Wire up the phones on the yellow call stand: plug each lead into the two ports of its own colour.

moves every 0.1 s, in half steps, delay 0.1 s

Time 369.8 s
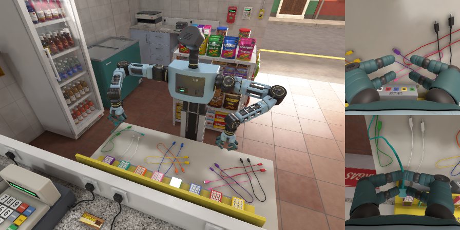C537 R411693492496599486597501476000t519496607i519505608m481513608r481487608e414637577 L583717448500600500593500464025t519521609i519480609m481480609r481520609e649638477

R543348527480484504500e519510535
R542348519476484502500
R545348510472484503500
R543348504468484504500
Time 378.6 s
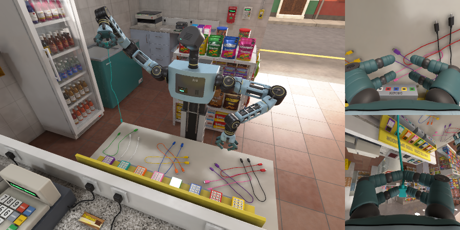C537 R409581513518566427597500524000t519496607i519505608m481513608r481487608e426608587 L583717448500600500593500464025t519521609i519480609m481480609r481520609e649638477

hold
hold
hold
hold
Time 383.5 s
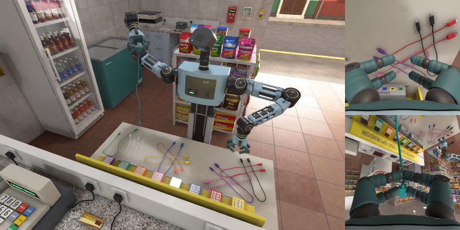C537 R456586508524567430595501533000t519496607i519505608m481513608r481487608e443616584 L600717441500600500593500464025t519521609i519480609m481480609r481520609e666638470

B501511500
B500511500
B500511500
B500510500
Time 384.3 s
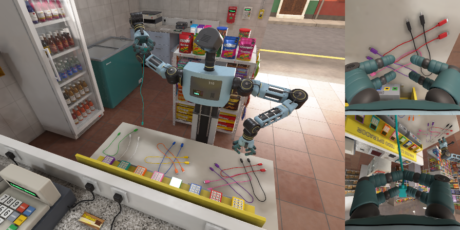C537 R464586505524567430595501533000t519496607i519505608m481513608r481487608e450616581 L607717438500600500593500464025t519521609i519480609m481480609r481520609e674638467

B500505500
hold
hold
B500501500
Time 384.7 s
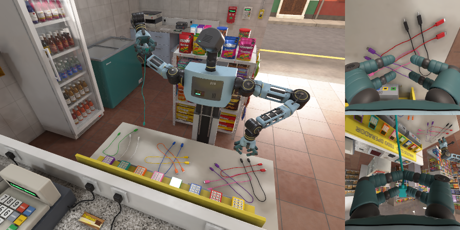C537 R465586504524567430595501533000t519496607i519505608m481513608r481487608e452616580 L609717437500600500593500464025t519521609i519480609m481480609r481520609e675638466

B501502499
B501504499
B500505500
B500507501
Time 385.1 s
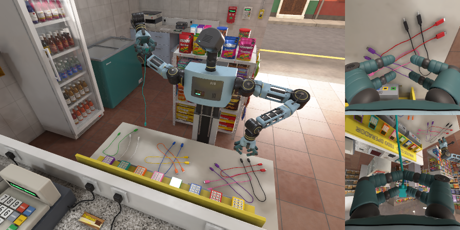C537 R465586504524567430595501532000t519496607i519505608m481513608r481487608e453616580 L609717436500600500593500464025t519521609i519480609m481480609r481520609e676638465

B500508500
B500510500
B500510500
B501511500
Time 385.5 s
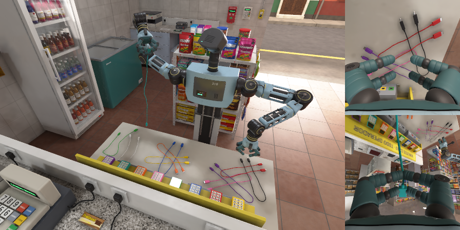C537 R469586502524567430595501533000t519496607i519505608m481513608r481487608e456616578 L613717435500600500593500464025t519521609i519480609m481480609r481520609e680638464

B501511500
B500511500
B500510500
B500509500
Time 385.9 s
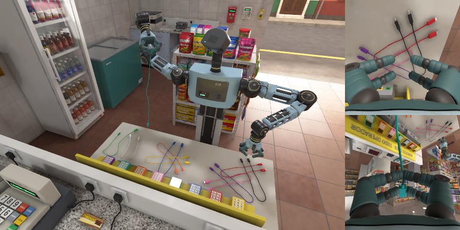C537 R473586500524567430595501533000t519496607i519505608m481513608r481487608e460616576 L617717433500600500593500464025t519521609i519480609m481480609r481520609e684638462

B500509500
B500508500
B501507500
B501505500
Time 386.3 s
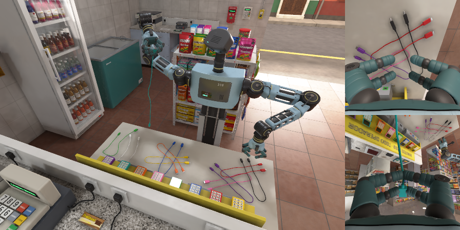C537 R477586499524567430595501533000t519496607i519505608m481513608r481487608e463616575 L620717432500600500593500464025t519521609i519480609m481480609r481520609e687638461

B500504500
hold
hold
B500502500
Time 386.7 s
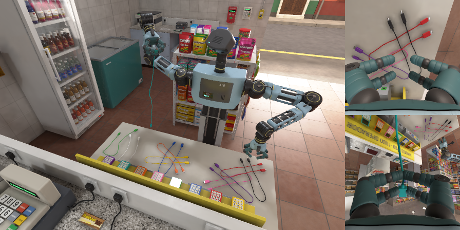C537 R478586498524567430595501533000t519496607i519505608m481513608r481487608e464616575 L621717431500600500593500464025t519521609i519480609m481480609r481520609e688638461

B500504500
B500506500
B500507500
B501509500
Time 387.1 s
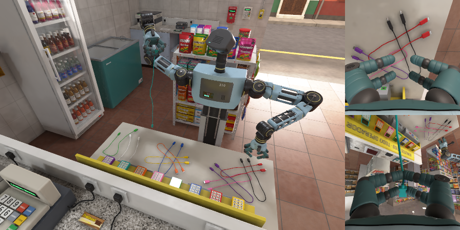C537 R479586498524567430595501533000t519496607i519505608m481513608r481487608e466616574 L623717431500600500593500464025t519521609i519480609m481480609r481520609e690638460

B501510500
B500510500
B500510500
B500510499
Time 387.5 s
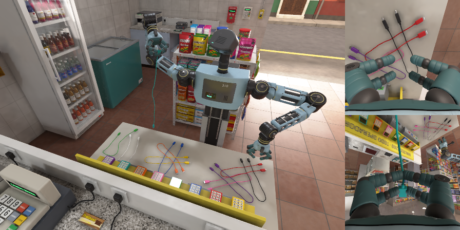C537 R483586496524567430595501533000t519496607i519505608m481513608r481487608e470616572 L627717429500600500593500464025t519521609i519480609m481480609r481520609e694638458

B501510499
B500508500
B500507501
B500505500
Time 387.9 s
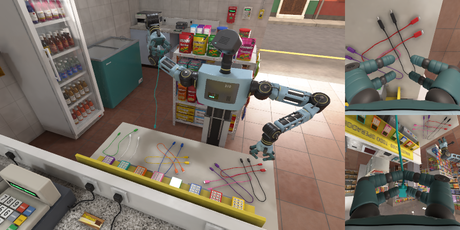C537 R487586495524567430595501532000t519496607i519505608m481513608r481487608e473616571 L630717428500600500593500464025t519521609i519480609m481480609r481520609e697638457

hold
hold
hold
hold
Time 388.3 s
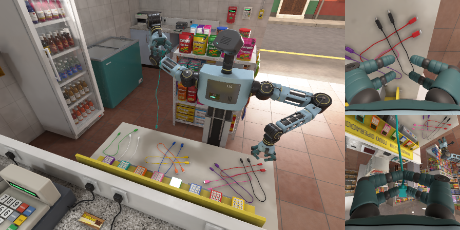C537 R487586494524567430595501532000t519496607i519505608m481513608r481487608e474616571 L631717427500600500593500464025t519521609i519480609m481480609r481520609e697638456

hold
hold
hold
hold
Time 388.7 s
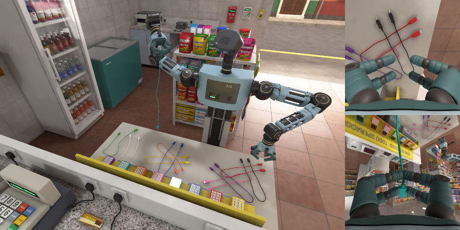C537 R487586495524567430595501532000t519496607i519505608m481513608r481487608e474616571 L631717427500600500593500464025t519521609i519480609m481480609r481520609e697638456

hold
hold
hold
hold
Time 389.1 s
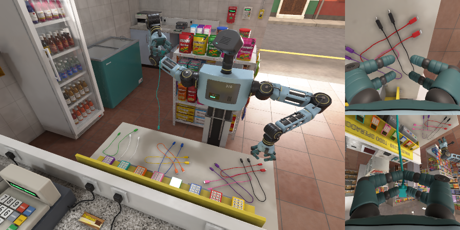C537 R487586495524567430595501532000t519496607i519505608m481513608r481487608e474616571 L631717427500600500593500464025t519521609i519480609m481480609r481520609e697638456

hold
hold
hold
hold
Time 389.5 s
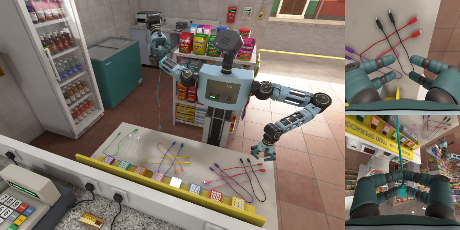C537 R487586495524567430595501532000t519496607i519505608m481513608r481487608e474616571 L631717427500600500593500464025t519521609i519480609m481480609r481520609e697638456

hold
R499524504
R497554505502500500500e479558496
R494592509e498578523
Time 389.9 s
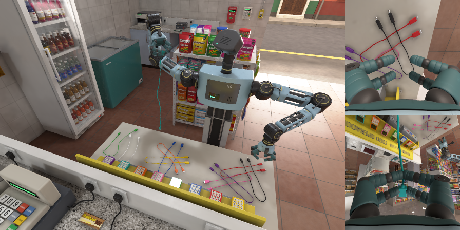C537 R487587495524567430595501532000t519496607i519505608m481513608r481487608e474617571 L631717427500600500593500464025t519521609i519480609m481480609r481520609e697638456

R488618512504500501500e538576562
R476646525509502503500e574580592
R462670539513504504500e597582596 Le502500500
R441680557519508505500e604576583
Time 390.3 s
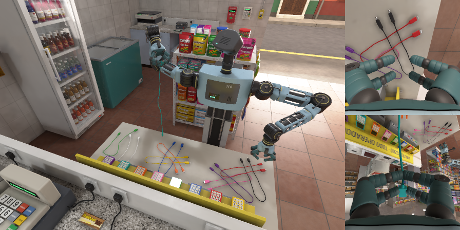C537 R484608497523569431595501532000t519496607i519505608m481513608r481487608e481633582 L631717427500600500593500464025t519521609i519480609m481480609r481520609e697638456

R420676573528510507500
R401670573534514508500
R391670558540516509500
R392672524545520510500
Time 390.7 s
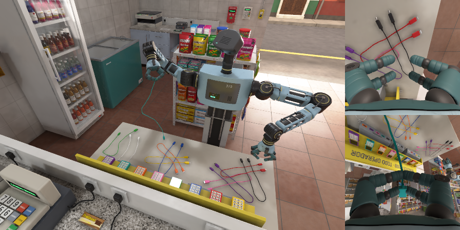C537 R471636507517578439596500527000t519496607i519505608m481513608r481487608e495642591 L631717427500600500593500464025t519521609i519480609m481480609r481520609e697638456

R402676485547520512500
R422676449547522512500
R443676421545526510500
R468674400540530507500
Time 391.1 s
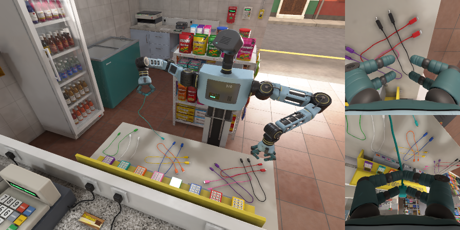C537 R457662507510589456598498518000t519496607i519505608m481513608r481487608e493638590 L631717427500600500593500464025t519521609i519480609m481480609r481520609e697638456

R490672386536534506500
R507670379531536504500
R518668373529540503500
R525666367525540502500
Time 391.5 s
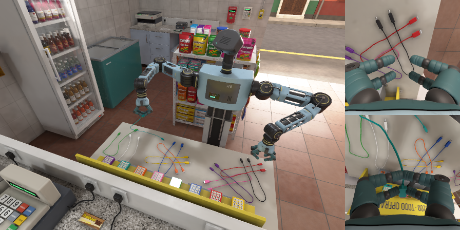C537 R453693488501597477600498498000t519496607i519505608m481513608r481487608e470632570 L631717427500600500593500464025t519521609i519480609m481480609r481520609e697638456

R530666364520540500500
R532664362514538501500
R534664364511538502500
R528656373507532503500
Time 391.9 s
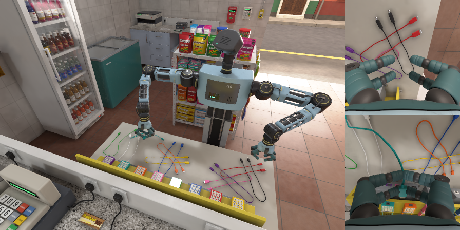C537 R456720466498599489597499477000t519496607i519505608m481513608r481487608e458641540 L631717427500600500593500464025t519521609i519480609m481480609r481520609e697638456

R516644385e510574340
R504618410500512502500
R498588433
R497556460
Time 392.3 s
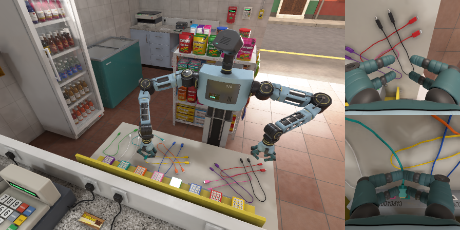C537 R458741450497600493594501466000t519496607i519505608m481513608r481487608e459649522 L631717427500600500593500464025t519521609i519480609m481480609r481520609e697638456

R498532478
hold
hold
R502502500
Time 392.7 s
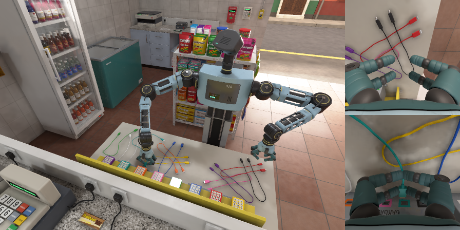C537 R458748445496600492594501465000t519496607i519505608m481513608r481487608e461654515 L631717427500600500593500464025t519521609i519480609m481480609r481520609e697638457

hold
hold
hold
R503500495
R504500489
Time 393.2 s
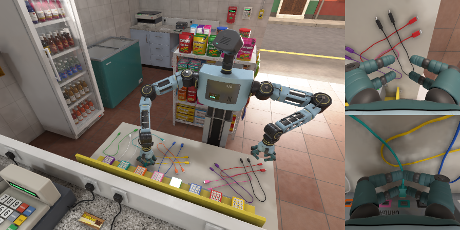C537 R458748444496600492594501465000t519496607i519505608m481513608r481487608e461654514 L631717427500600500593500464025t519521609i519480609m481480609r481520609e697638456

R500500476
R494500467
R490498467
R491498475
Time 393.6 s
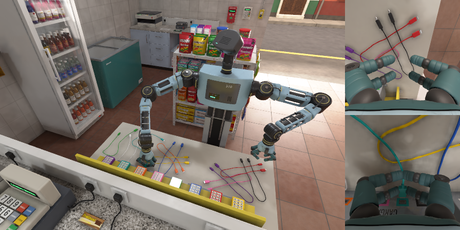C537 R457749440496600492594501465000t519496607i519505608m481513608r481487608e463655510 L631717427500600500593500464025t519521609i519480609m481480609r481520609e697638456

R493498483
R496498487
R493498485
R493498483
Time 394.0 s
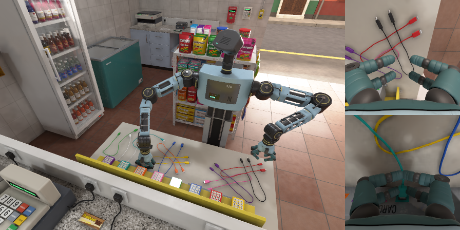C537 R456748438496600492594501465000t519496607i519505608m481513608r481487608e464656508 L631717427500600500593500464025t519521609i519480609m481480609r481520609e697638456

R492500479
R492500477
R492500479
hold
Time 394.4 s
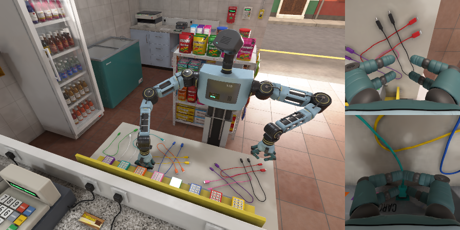C537 R456748436496600492594501465000t519496607i519505608m481513608r481487608e465657506 L631716428500600500593500464025t519521609i519480609m481480609r481520609e697638456

hold
hold
R499498496500500500500
R502498502r500522477
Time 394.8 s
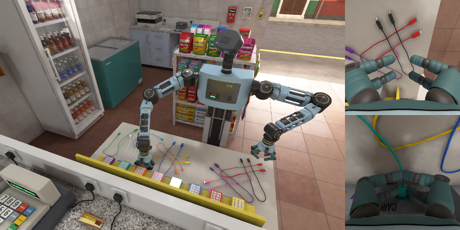C537 R455748436496600492594501465000t519496607i519505608m481513608r481487608e465657506 L631716428500600500593500464025t519521609i519480609m481480609r481520609e697638456

R503498504t500509491i500485484m500482484r500518484
Rt500496498i500500496m500494495r500506495
Rt500487502i500512501m500504501r500496501
Rt500486502i500514502m500506501r500494501
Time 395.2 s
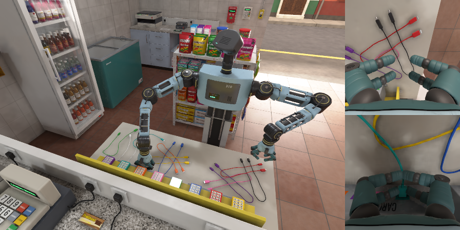C537 R456748436496600491594501465000t519495607i519505607m481513608r481487608e464656507 L631717427500600500593500464025t519521609i519480609m481480609r481520609e697638456

Rt500487502i500515502m500506501r500494501
Rt500495501i500508501
Rt500499500i500502500m500501500r500499500
Ri500499500
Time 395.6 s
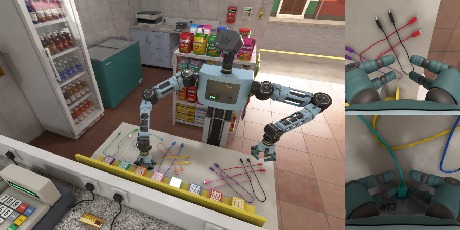C537 R456748436496600492594501465023t519480609i519520609m481519609r481480609e464656507 L631717427500600500593500464025t519521609i519480609m481480609r481520609e697638456

Rt500501500r500501500
hold
hold
R502474502
R513448502500504500500
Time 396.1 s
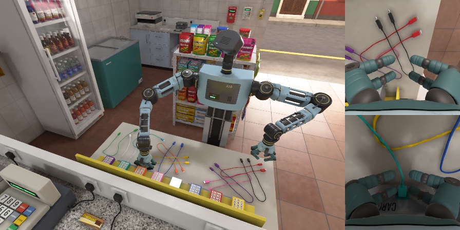C537 R456748436496600492594501465021t519481609i519519609m481519609r481481609e464656508 L631717427500600500593500464025t519521609i519480609m481480609r481520609e697638456

R547422502500518500500
R589414500502538500500
R638434499504562497500e498478488
R670460498504580497500e512496463
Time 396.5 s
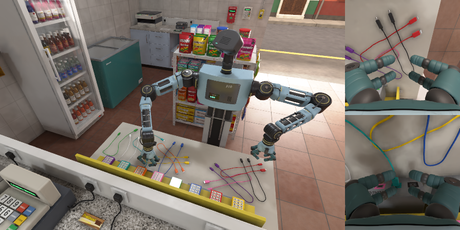C537 R464737436495600493589501454021t519481609i519519609m481519609r481481609e462652510 L631717427500600500593500464025t519521609i519480609m481480609r481520609e697638457

R690484496504592497500e526512440
R698494495503602495500e538526428
R700498492503608495500e550534418
R697498491501612494500e562540414
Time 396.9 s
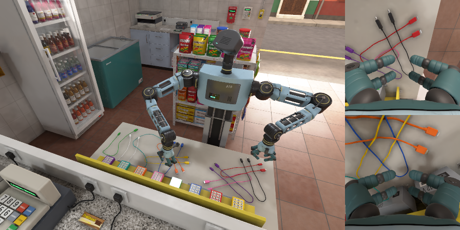C537 R498734435494600498548501412021t519481609i519519609m481519609r481481609e467654500 L631717427500600500593500464025t519521609i519480609m481480609r481520609e697638456

R693498489499614494500
R691496490499614494500
R687498490499612494500
R685498491497610494500
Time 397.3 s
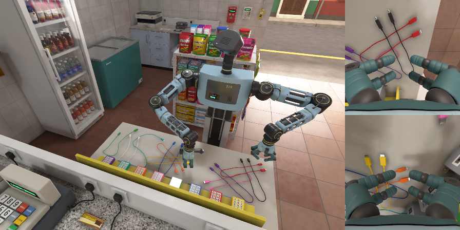C537 R529733432496600501486501401021t519481609i519519609m481519609r481481609e480662486 L631717427500600500593500464025t519521609i519480609m481480609r481520609e697638457

R681502492497604494500e611542437
R675510493495596495500
R652538495495580495500
R622566498495564497500
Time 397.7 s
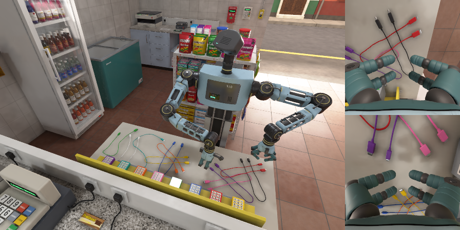C537 R558735431499600501437500423021t519481609i519519609m481519609r481481609e499669476 L631717427500600500593500464025t519521609i519480609m481480609r481520609e697638456

R575580501497540496500
R537574501498520498500
R511552502
R500530502
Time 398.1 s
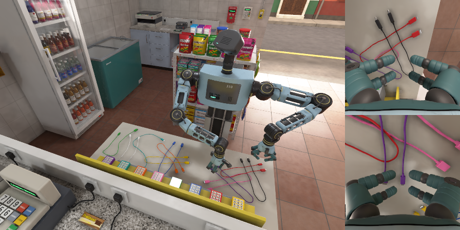C537 R568747430500600501424501435021t519481609i519519609m481519609r481481609e509675476 L631717427500600500593500464025t519521609i519480609m481480609r481520609e697638456

hold
hold
hold
hold
hold
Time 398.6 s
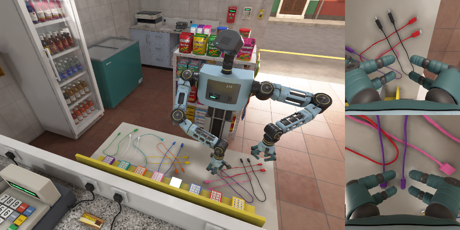C537 R568749430500600500424500435021t519481609i519519609m481519609r481481609e510676476 L631717427500600500593500464025t519521609i519480609m481480609r481520609e697638456

R496500503
hold
R496500503
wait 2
R498508502498502500500
R496520501498504500500
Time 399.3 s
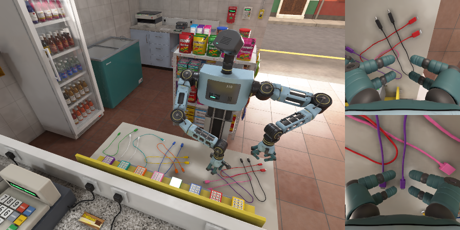C537 R568749430500600500424500435021t519481609i519519609m481519609r481481609e509676476 L631717427500600500593500464025t519521609i519480609m481480609r481520609e697638456

R496532501498506500500
R496536501500506500500
R498532502
R500524502
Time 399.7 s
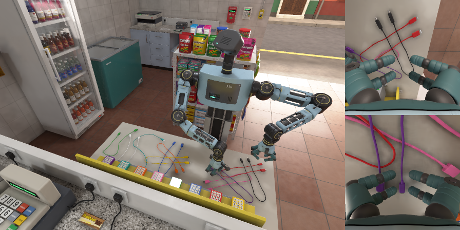C537 R567754430500600500422500437021t519481609i519519609m481519609r481481609e511678477 L631717427500600500593500464025t519521609i519480609m481480609r481520609e697638456

R498514502
R498510502t500504500i500496500m500495500r500505500
Rt500504501i500496501m500496501r500504501
Rt500504501i500496501m500496501r500504501
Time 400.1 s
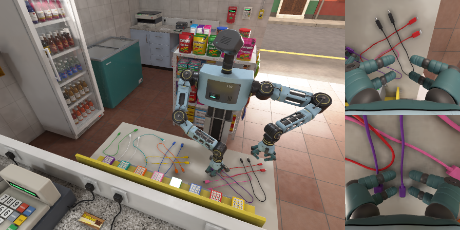C537 R568755430500600500422500438017t519483608i519517608m481517608r481483608e512678478 L631717427500600500593500464025t519521609i519480609m481480609r481520609e697638456

Rt500504501i500496501m500496501r500504501
Rt500504501i500496501m500496501r500504501
Rt500504501i500496501m500498501r500502501
Rt500504501i500496501m500502501r500498501
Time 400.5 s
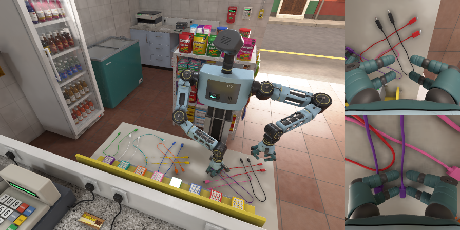C537 R568755430500600500422500438007t519489608i519512608m481513608r481487608e512678478 L631717427500600500593500464025t519521609i519480609m481480609r481520609e697638456

Rt500504501i500496501r500498501
Rt500504501i500496501
Rt500504501i500496501
Rt500504501i500496501
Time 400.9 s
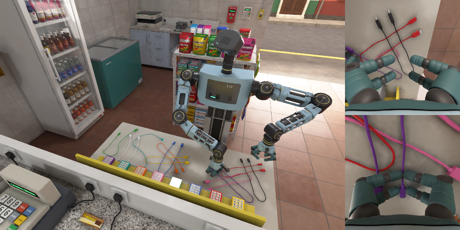C537 R568755430500600500422500438000t519493608i519508608m481514608r481487608e512678478 L631717427500600500593500464025t519521609i519480609m481480609r481520609e697638456

Rt500504501i500496501
Rt500503498i500495497m500495498r500505498
Rt500509492i500485488m500484489r500515489
Rt500514485i500478477m500477479r500522479
Rt500515484i500477475m500478477r500522477
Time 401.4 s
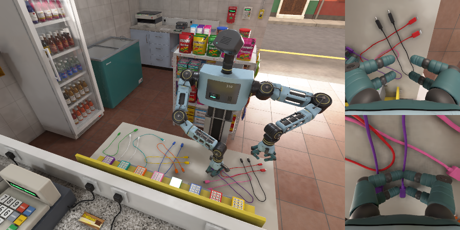C537 R568755430500600500422500438000t519495608i519507608m481512607r481489607e512678478 L631717427500600500593500464025t519521609i519480609m481480609r481520609e697638456

Rt500514486i500478477m500479479r500522479
Ri500479478
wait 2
R495478505e485488495
R492448510e470480493
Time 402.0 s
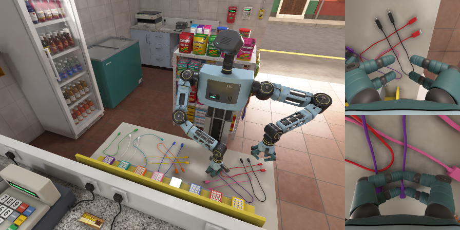C537 R568756430500600500422500438000t519496607i519506607m481511607r481489607e511678478 L631717427500600500593500464025t519521609i519480609m481480609r481520609e697638456

R483410519500496500500r500521479e450468491
R476384535502490502500e438462495
R468372546505484503500e433456498
R461366556505480505500e435452500
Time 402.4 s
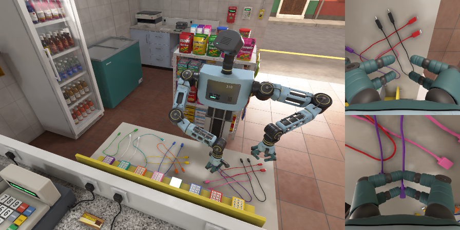C537 R565742433500600500424500435000t519496607i519506607m481511607r481489607e502672477 L631717427500600500593500464025t519521609i519480609m481480609r481520609e697638456

R458366560508476509500e441450499
R455368563510474508500e445448500
R455368563510472510500e453444496
R455366563510470510500e455418490
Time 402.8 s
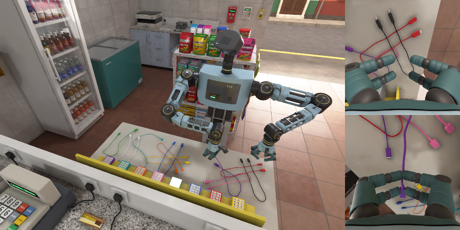C537 R558721443496600503433500426000t519496607i519506607m481511607r481489607e492664477 L631717427500600500593500464025t519521609i519480609m481480609r481520609e697638456

R458364558510468512500e462388480
R463360553511468514500e469362477
R468358546511466514500e480348481
R473356541511464516500e494340489
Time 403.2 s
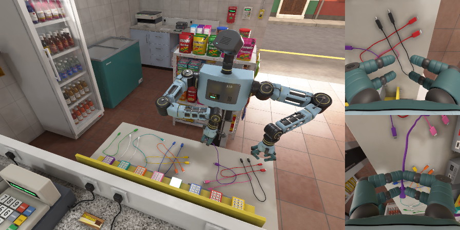C537 R552699451489599505446499416000t519496607i519506607m481511607r481489607e486645474 L631717427500600500593500464025t519521609i519480609m481480609r481520609e697638456

R475352533511464518500e506332499
R480350526510462521500e520332509
R487350519510462523500e534332520
R492350512508460523500e546338532
